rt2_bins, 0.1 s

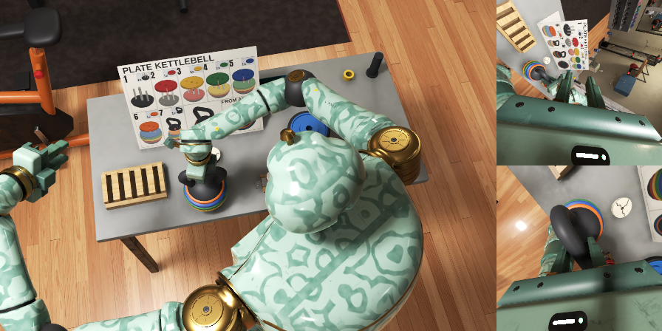R 407 2 177, -1 1 -100, 62 -79 -1, 33. L 529 264 502, 35 -74 -57, 24 -51 82, 26. Base. Camera -84 258 1462, 30 -27 -92, -67 -75 0

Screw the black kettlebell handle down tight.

0 128 128 128 127 127 129 93 128 128 128 128 128 128 194 128 128 128
